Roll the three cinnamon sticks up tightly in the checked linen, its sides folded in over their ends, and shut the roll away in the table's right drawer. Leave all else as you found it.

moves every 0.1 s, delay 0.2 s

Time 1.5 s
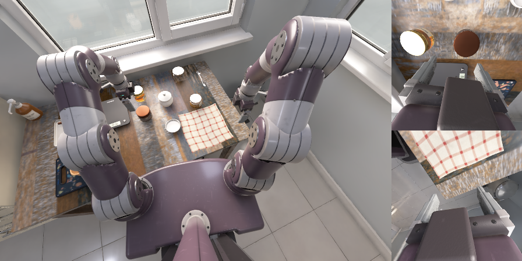C564 R551653345499600500482500598093e545540303 L414656365499600504518505402094e430559308

hold
hold
hold
L501499499
hold
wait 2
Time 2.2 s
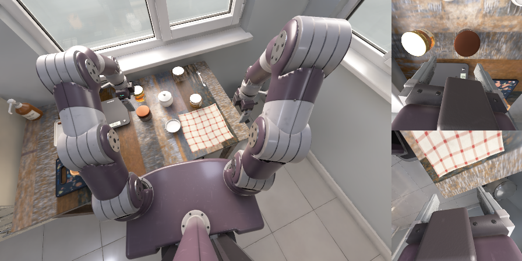C564 R551653346500600500482500598093e545540303 L414656365499600505519505402094e430559308

B501503501
B503512505
B506524511
B509535516
B512545520
B514553523
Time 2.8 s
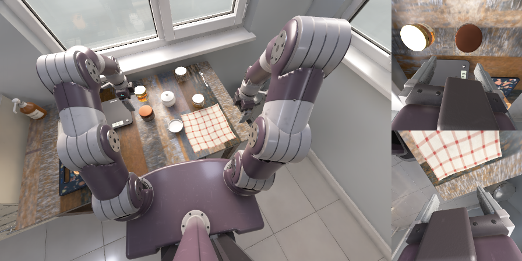C564 R550653346500600500482500598093e543540303 L413655365498600505519505402094e428559308

R500499499 B515558526
L500499498 B515561527
B516563528
B515561527
B514558526
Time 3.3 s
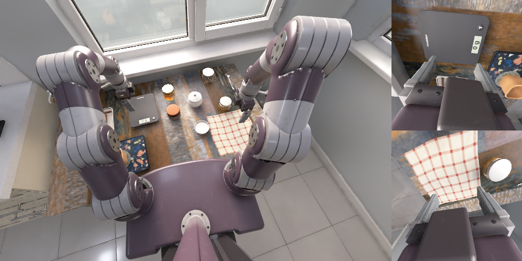C564 R551653345500600500482500598093e545540303 L414656365499600505519505402094e430558307

B513552523
B512543519
B509534515
B506523511
B503511505
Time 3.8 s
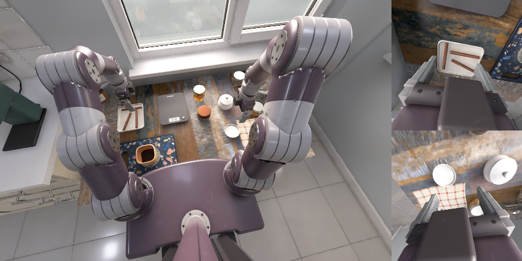C564 R552653345501600500482500598093e547540303 L415656365499600505519505402094e432558307

R503500499
hold
hold
hold
hold
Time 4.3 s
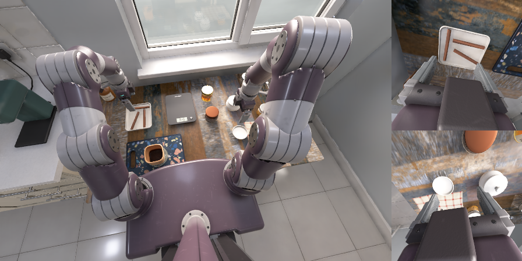C564 R551653346500600500482500598093e545540303 L414655365499600505519505402094e430558307

hold
hold
L491517508500502500465
L481534518500503500460
L477542521500504501460
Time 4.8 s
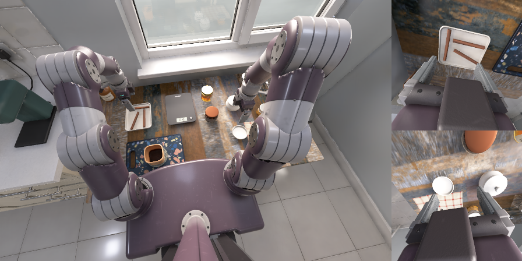C564 R551653346500600500482500598093e545540303 L413656366499600505518505402091e429561310

L479540518500504501471
L487535511
L495528504500501500500
L499516501
L500505500
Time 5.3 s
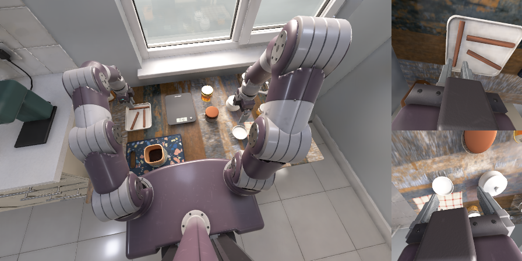C564 R551653345500600500482500598093e545540302 L404677374499600503513503401025e423581319

L500500499
hold
hold
hold
L500501499
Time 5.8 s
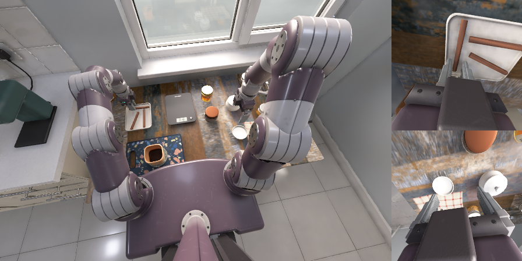C564 R551653346500600500482500598093e545540303 L404680374499600504512504401025e423582319

L500503499
L500504499
L500504500499500500500
L500505499
L500505499
L500505499
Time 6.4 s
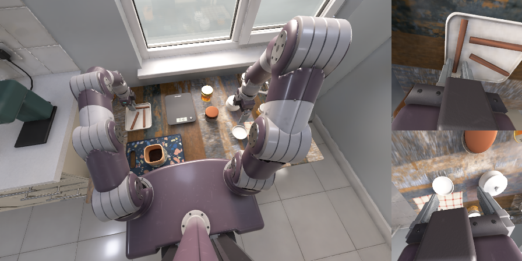C564 R551653346500600500482500598093e545540303 L404682375499600502512503401025e423584320

L500504499
L500504499
L500505499
L500499499
hold
